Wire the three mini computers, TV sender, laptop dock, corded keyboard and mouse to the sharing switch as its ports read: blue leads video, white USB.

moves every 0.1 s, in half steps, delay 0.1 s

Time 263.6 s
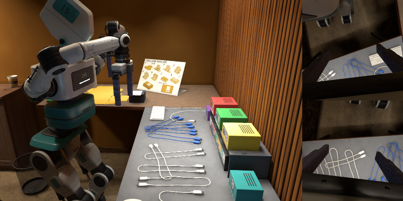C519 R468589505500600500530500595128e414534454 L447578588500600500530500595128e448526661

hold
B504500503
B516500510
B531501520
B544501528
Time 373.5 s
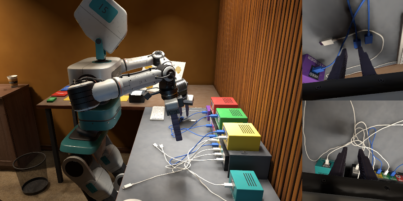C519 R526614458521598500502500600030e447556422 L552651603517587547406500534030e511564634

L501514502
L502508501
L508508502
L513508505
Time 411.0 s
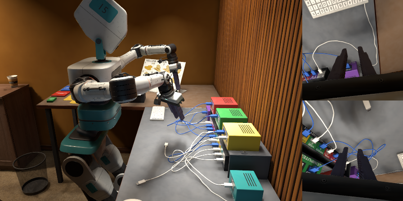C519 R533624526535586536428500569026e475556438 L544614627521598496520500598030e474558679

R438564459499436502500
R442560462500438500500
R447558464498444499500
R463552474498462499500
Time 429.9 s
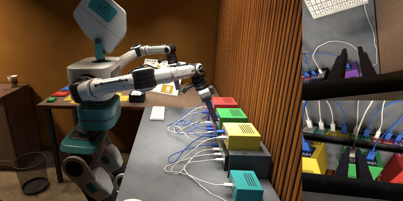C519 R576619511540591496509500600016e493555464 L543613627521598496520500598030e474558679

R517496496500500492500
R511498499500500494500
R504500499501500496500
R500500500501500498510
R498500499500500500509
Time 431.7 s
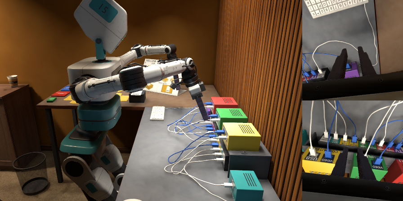C519 R560612498537593498508500600025e483550449 L544614627520598496520500598030e474558679

R417508406501496513540e425514425
R419508405501496513540e423516432
R419508405499496512524
R421508407499496512500
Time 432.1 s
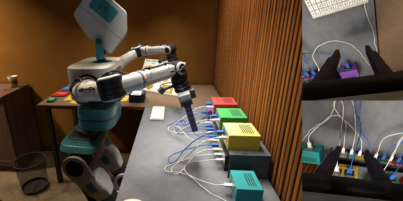C519 R542613477530595499504499600065e466553432 L544614627520598496520500598070e474558679

R425508414501496513500
R440506429499498510500
R454504447500498508500
R475502471
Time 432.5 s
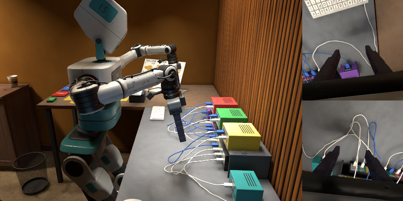C519 R528614460523597500502499600070e450559422 L544614627520598496520500598070e474558679

hold
R500500500498500501500
hold
hold
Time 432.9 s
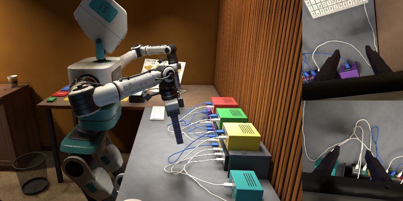C519 R526614458522598500501500600070e447560421 L544614627520598496520500598070e474558679

hold
hold
hold
hold
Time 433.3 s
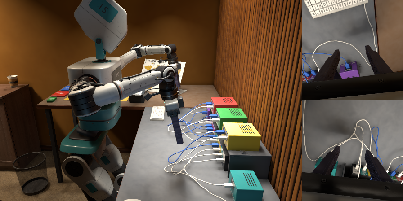C519 R526614458521598500502500600070e447560421 L544614627520598496520500598070e474558679

hold
hold
hold
hold
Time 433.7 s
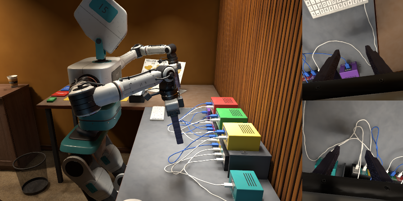C519 R526614458521598500502500600070e447560421 L544614627520598496520500598070e474558679

done
